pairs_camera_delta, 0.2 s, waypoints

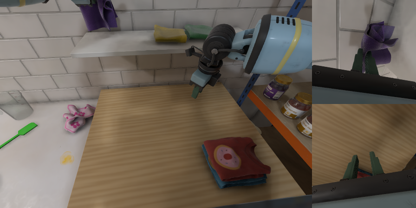R 161 -46 533, -3 56 83, 65 -62 44, 28. L -233 -385 493, -8 -27 96, 1 96 27, 8. Base. Head -6 45. Camera 1394, 0 -71 -70

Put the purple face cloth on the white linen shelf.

R: position x=+0 y=+0 z=-1 | L: position x=-1 y=+1 z=+15 rotation rx=+1.3 ry=-0.3 rz=-0.4 grip=-4
